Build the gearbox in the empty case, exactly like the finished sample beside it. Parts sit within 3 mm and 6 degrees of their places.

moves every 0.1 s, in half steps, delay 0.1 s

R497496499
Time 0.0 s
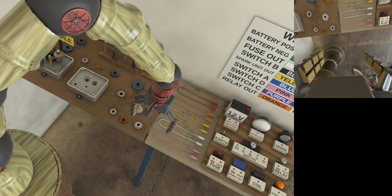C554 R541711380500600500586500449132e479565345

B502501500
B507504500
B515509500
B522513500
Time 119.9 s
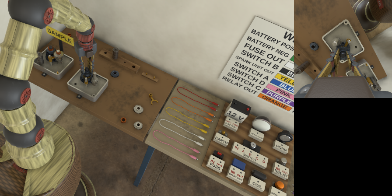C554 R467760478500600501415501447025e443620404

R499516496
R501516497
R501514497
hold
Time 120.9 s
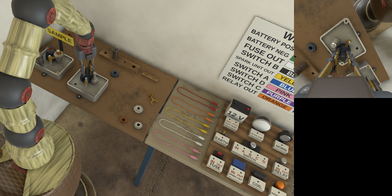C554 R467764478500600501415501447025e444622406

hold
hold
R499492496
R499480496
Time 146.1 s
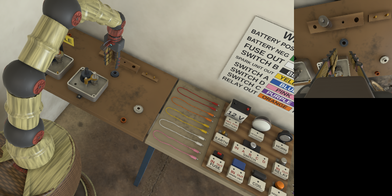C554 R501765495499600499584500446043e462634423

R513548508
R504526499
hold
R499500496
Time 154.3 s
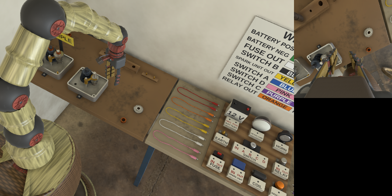C554 R507753458499600501558501418043e457618394

R600532446497512499500
R597540450499512498500
R591548452499510498500
R578560456499510496500
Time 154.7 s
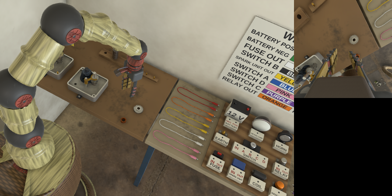C554 R525759448499600501551501414043e466622395

R560566466499508496500
R533558480
R514538491499502498500
R501518497
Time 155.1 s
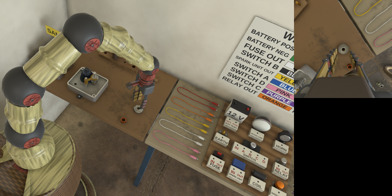C554 R538771441499600500546501411043e478629397

hold
hold
hold
R498498501
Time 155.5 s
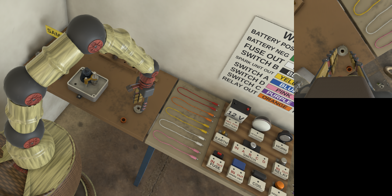C554 R539774441500600500546500411043e479630398

hold
R495498504
hold
hold
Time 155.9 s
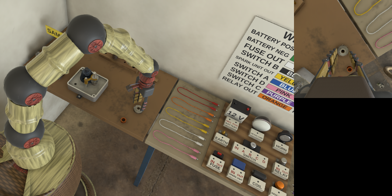C554 R538774442500600500546500411043e479630398

hold
R499504498
R499512498
R497524499
R497530499
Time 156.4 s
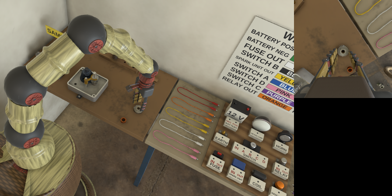C554 R539776442500600500546500411043e480631399

R497528499
R497520499
R497508499
hold
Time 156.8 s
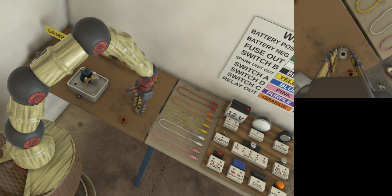C554 R539782442500600500546500411043e482634401

R497498499500500500490
R497498499500500500460
R497498499500500500460
R497498499500500500490
R497498499500500500490
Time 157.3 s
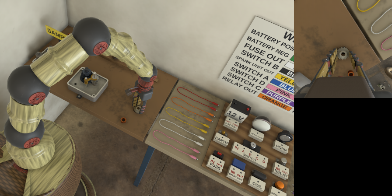C554 R538782442500600500546500411043e483634401

R499498498500500500462
hold
hold
hold
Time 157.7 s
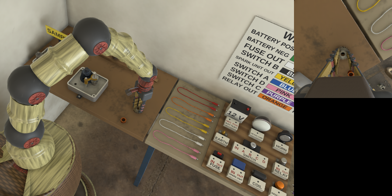C554 R538782442500600500546500411026e483634401

hold
hold
hold
hold
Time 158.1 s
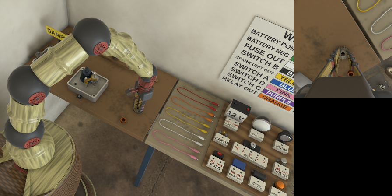C554 R538782442500600500546500411025e483634401

hold
hold
hold
R499496498
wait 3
R496484499499502498500
R490468501500504500500
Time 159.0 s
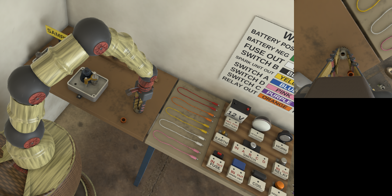C554 R539782441500600500546500411025e483634401

R476448510502508499500
R456432519500514500500
R436428530500520500500
R423430539500524500500
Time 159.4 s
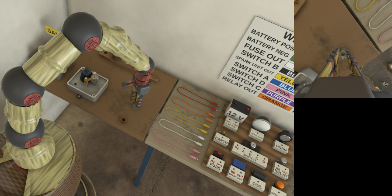C554 R533772444500600500539500408025e476629398

R415438542501526502500
R413442543501530502500
R411448543501532502500
R409450544501532502500
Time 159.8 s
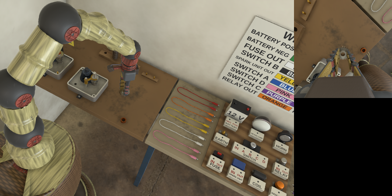C554 R513758454501600500518500402025e460620396

R409450544501532502500
R408452545501532502500
R406458547501530502500
R406464547501528502500
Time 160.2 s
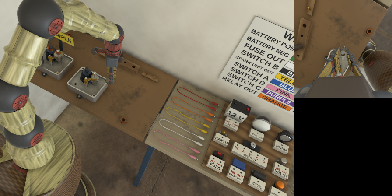C554 R497750463501600500498500400025e452617394

R411480543501522502500
R422494538501518502500
R449510524501512504500
R476518510503508503500
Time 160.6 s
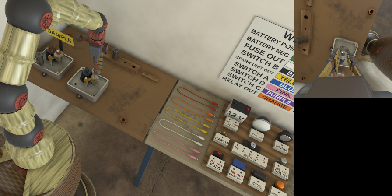C554 R479747472501600500483500401025e445615395

R494514500
hold
hold
hold
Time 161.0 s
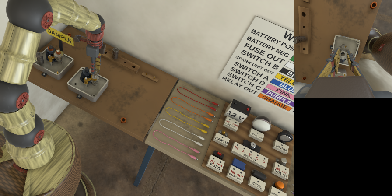C554 R478750472500600501481501402025e445616396

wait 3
R501496497
hold
R503496497
hold
hold
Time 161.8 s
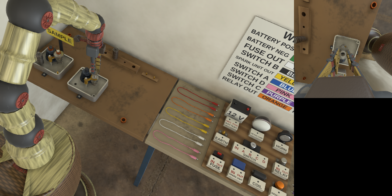C554 R478750472500600501481501402025e445616396

hold
R501502497
R499510498499498498500
R499516498
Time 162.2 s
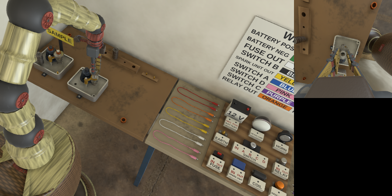C554 R478751472500600501481501402025e445617397

R499518498
R501518497
R501516497
R501516497
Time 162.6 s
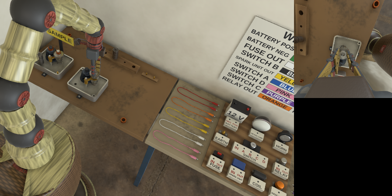C554 R478756473500600500482500402025e446618400

R501518497
R501518497
R501514497
R501506496
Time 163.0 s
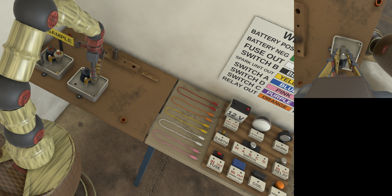C554 R478760473500600500482500402025e447619401

hold
hold
hold
hold
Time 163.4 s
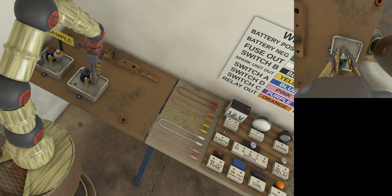C554 R478761472500600500482501402025e447620402

R499498498500500500510
R499498498500500500508
hold
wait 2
R501498497
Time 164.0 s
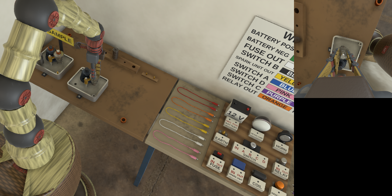C554 R478761473501600500482500402030e447620402

R501496497
R501486497
R503470497
R509450489
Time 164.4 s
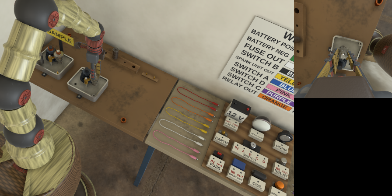C554 R478759473501600500482500402033e447619401

R517442475501500502511
R538456451
R560482428
R571506416498498501500
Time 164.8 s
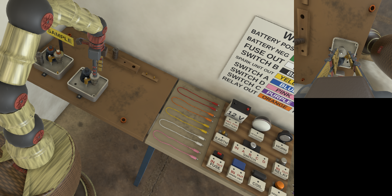C554 R483750466500600501482501402033e446615392

R572518416
R571526416
R568530415499498498500
R568534415
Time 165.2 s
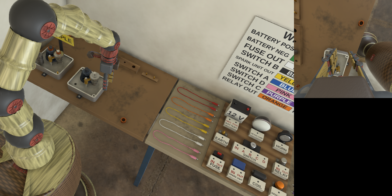C554 R496754451499600501482501402044e449615388

R569538417
R567542420497498499500
R562548423
R555554432499498496500
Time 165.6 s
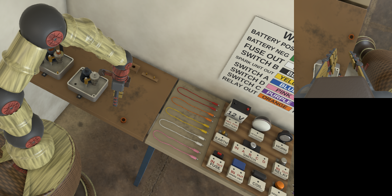C554 R512763433499600501484501401044e459618386

R544558444499498496500
R526548466
R511534483
R502516495
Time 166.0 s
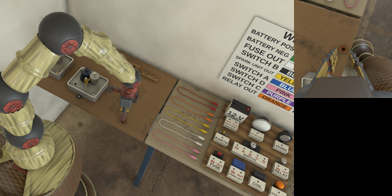C554 R520773423499600501485500401044e467622387

hold
hold
hold
hold
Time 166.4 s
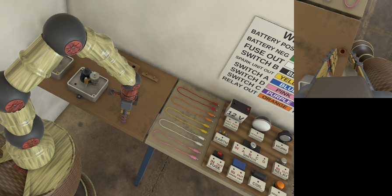C554 R520775423500600500485500401044e467623387

hold
R498498501
R496498501
hold
R497498499
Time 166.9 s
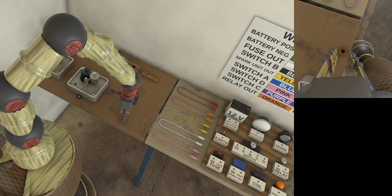C554 R520775423500600500485500401044e467623387

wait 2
R497506499
R497516499
R499528498
R500532500
